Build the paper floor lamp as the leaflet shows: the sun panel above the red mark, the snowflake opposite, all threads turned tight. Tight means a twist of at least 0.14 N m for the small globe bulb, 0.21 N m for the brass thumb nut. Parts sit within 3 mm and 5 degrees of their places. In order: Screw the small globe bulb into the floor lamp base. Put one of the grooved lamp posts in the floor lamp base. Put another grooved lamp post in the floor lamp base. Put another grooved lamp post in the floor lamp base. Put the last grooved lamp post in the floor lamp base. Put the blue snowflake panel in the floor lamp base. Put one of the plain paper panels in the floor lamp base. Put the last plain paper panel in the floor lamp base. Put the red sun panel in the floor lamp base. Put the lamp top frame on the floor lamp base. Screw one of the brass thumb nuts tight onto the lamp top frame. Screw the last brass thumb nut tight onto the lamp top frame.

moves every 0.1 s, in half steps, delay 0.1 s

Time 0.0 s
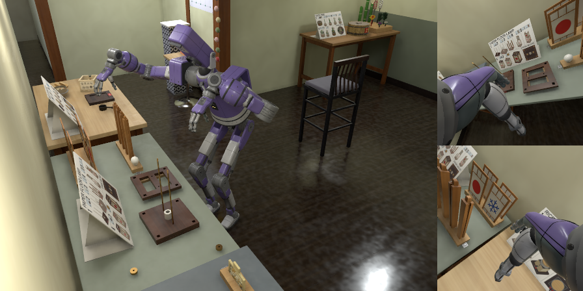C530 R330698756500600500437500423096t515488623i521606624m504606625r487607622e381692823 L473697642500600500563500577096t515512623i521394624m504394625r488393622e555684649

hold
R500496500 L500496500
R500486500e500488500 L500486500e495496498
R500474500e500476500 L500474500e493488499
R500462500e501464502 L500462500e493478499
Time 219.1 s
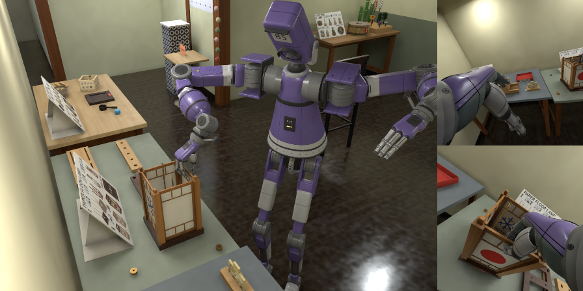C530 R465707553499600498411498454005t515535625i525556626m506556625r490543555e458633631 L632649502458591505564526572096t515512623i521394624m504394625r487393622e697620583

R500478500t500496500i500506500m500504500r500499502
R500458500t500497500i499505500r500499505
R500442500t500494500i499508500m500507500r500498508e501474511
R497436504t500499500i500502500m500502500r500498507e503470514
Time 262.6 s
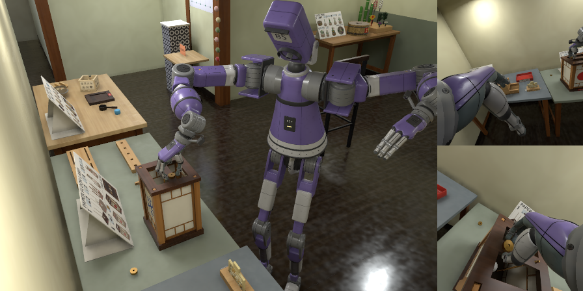C530 R452694532500600501412500452031t515523624i524569625m506569625r490541559e460627617 L632649502458591505564526572096t515512623i521394624m504394625r487393622e697620583

R500498500499406498500r500500504e495502552
R497498499497418499500
R497498499497424499500r500500502
R497502499499428498500
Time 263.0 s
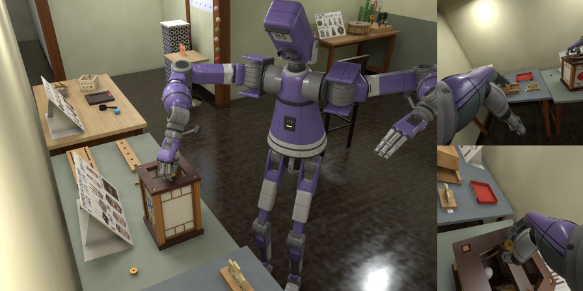C530 R452694533499600501465501406031t515524624i524569625m506569625r490540565e458628628 L632649502458591504564526572096t515512623i521394624m504394625r487393622e697620583

R496498497498430496500
R499498498499430498500t500499500e500532482
R499500498499432498500t500503500i500495500m500496500
R500502500499438498500
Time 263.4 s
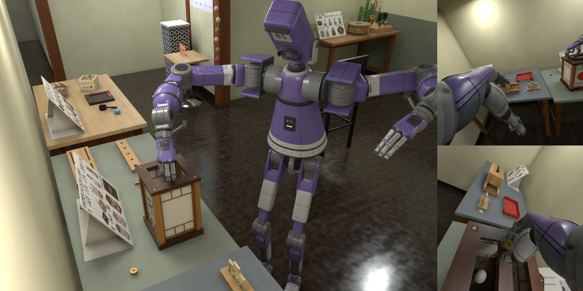C530 R452694533500600501524501403031t515524624i524569625m506569625r490540566e458634625 L632649502458591505564526572096t515512623i521394624m504394625r487393622e697620583

R500498500498456501500
Rt500503501i500501500m500496501
R500500500500496500500m500496501
Rt500503500m501498500
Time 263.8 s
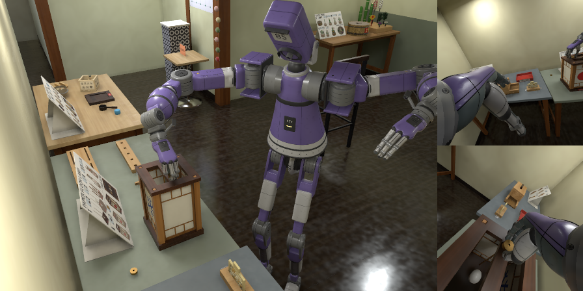C530 R452693532500600500548500412024t515527624i524566625m506565626r490540566e459636622 L632649502458591504564526572096t515512623i521394624m504394625r487393622e697620583

Rt500501500i500499500
Rt501507498i500495499m500496498r500500499
Rt501512497i499493498m499493497r500500497
Rt501514496i499493498m499492497
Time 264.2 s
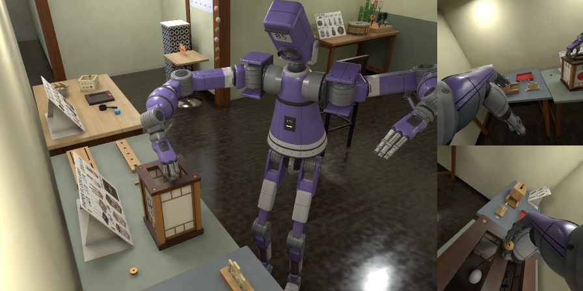C530 R452694532500600500548500412022t515528624i524565625m506565626r490540566e459636622 L632649502458591505564526572096t515512623i521394624m504394625r487393622e697620583

Rt501509498i499496499m500494498r500500497
R500500500500516500500r500500497
R500500500501538502500
R500500500501556502500r500500497
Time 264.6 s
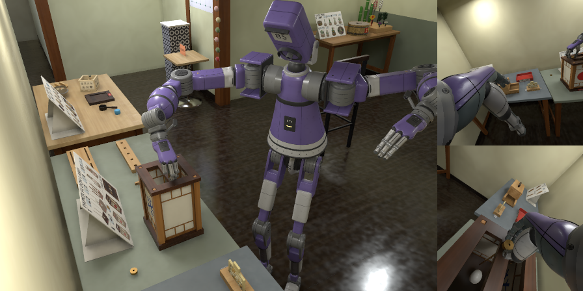C530 R452694532500600500541500409021t515529624i524565625m506564625r490540562e459635623 L632649502458591505564526572096t515512623i521394624m504394625r487393622e697620583

R498500501500568500500
R498500501499574498500t501511497m500493498r500501497
R500500500500574500500t501513496i499494499m499492497r500501497
R500500500500574500500
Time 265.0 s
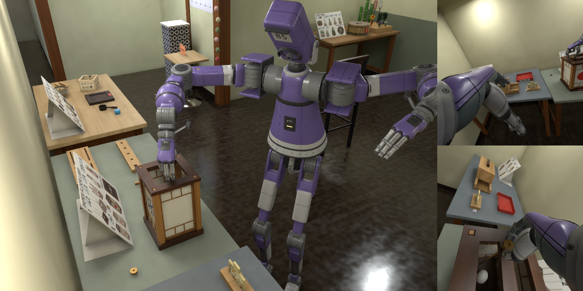C530 R452694533500600501492501400020t516529624i524565625m507564625r490541558e458632629 L632649502458591505564526572096t515512623i521394624m504394625r487393622e697620583

R499500498500576500500t500513496r500501498
R499502498500586500500m500492497
R497502499500600500500
R497502499498610501500
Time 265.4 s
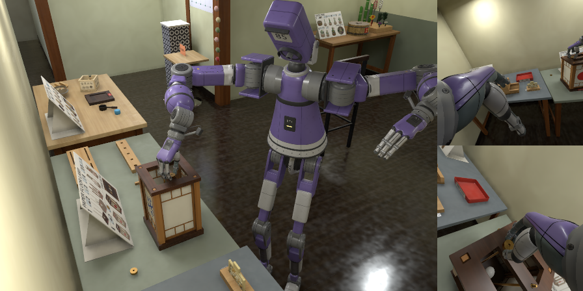C530 R452694532500600501436501423020t515529624i523564625m506564625r490542556e458630626 L632649502458591504564526572096t515512623i521394624m504394625r487393622e697620583

R497500499501614502500e518498411
R497502499501614502500
R497502499501616502500
R498500501500616500500i500497499m500494498r500501500e541510403
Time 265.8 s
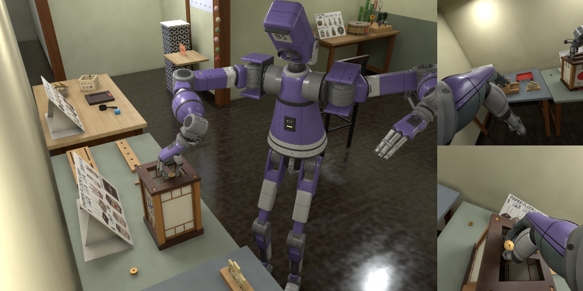C530 R452694532500600499400500496020t514528624i523563625m506563625r490542556e462631609 L632649502459591505564526572096t515512623i521394624m504394625r487393622e697620583

R498502501502614499500
R498502501502602499500t501507498i500499499m500497499e548500418
R500502500502580499500t501500500i499500500m500499500r500499500e542490437
R500500500t501499500i499501500m500501500e523480466
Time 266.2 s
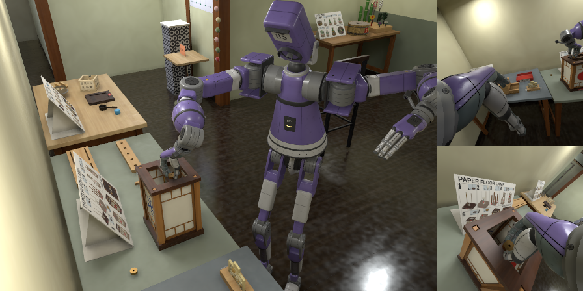C530 R452694532500600500430500571021t513527624i524563625m506564625r490543556e472632588 L632649502459591504564526572096t515512623i521394624m504394625r487393622e697620583

R500500500500488500500t501499500i500502500m500502500e499478503
R500500500500442500500t501498500i500503500m500502500
R498500501500410500500t500498500i500503500m500503500
R498502501502392499500t500497500i500503501m500503500
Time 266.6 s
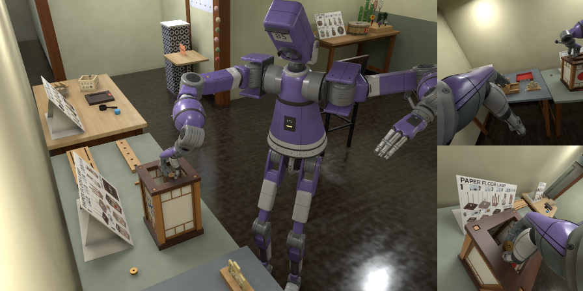C530 R452694532499600500415499552026t514525624i523565625m506566625r490542556e471629590 L632649502458591505564526572096t515512623i521394624m504394625r487393622e697620583

R500500500501388497500
R502500499499386498500t500499500i500502500m500502500r500500502
R500498500499384498500t501501500i500502500m500502500r500499505e466494602
R501498502499388498500r500498507
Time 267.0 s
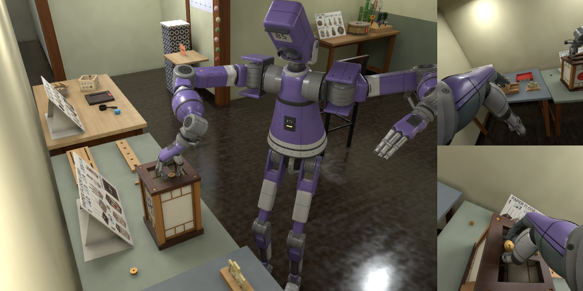C530 R452694532500600501404500472031t514523624i523568625m506569625r490542557e462627609 L632649502458591505564526572096t515512623i521394624m504394625r487393622e697620583

R501500502499390498500r500498506
R500498500497398499500r500499505e490502565
R497498499497410499500r500500503
R496498497499422498500
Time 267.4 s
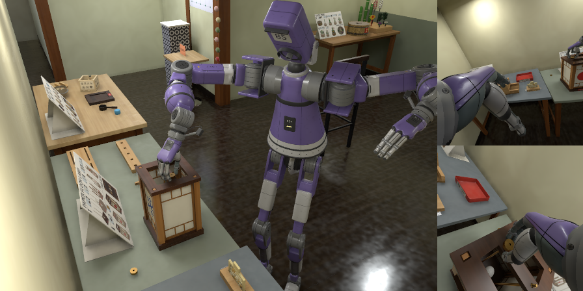C530 R452694533499600501452501413031t515524624i523569626m506570625r490540564e458627626 L632649502458591505564526572096t515512623i521394624m504394625r487393622e697620583

R496498497499426498500
R496498497499428498500r500500501
R497498499499428498500e500532491
R499498498499430498500t500503500i500496500m500496500e502544481
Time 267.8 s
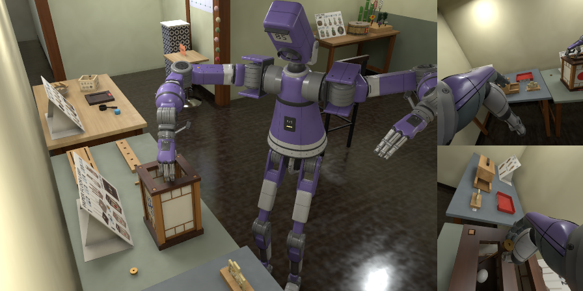C530 R452694532499600501504501400031t515524624i523569626m506570625r490540566e458629628 L632649502458591504564526572096t515512623i521394624m504394625r487393622e697620583

R500500500499434498500t500505500i500495500m500495500
R500502500499446498500i500494500m500495500
R500500500498468501500t500504500i500494500m500495500
R500500500t500499500i500500499m500495500
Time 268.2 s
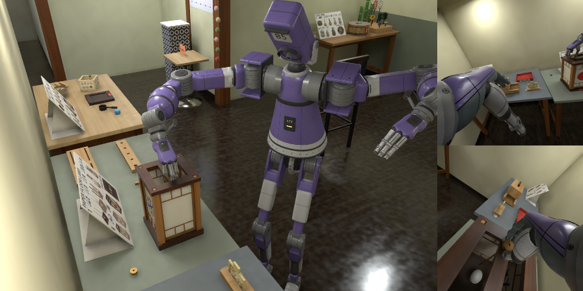C530 R452694532500600500546500411023t515528624i523565626m506565625r490540566e459636623 L632649502458591505564526572096t515512623i521394624m504394625r487393622e697620583

R500500500500498500500i500500499m500494500
Rt500505499i500495499m500498499r500500499
Rt501510498i500492499m500496498r500500497
Rt501512497m500496497
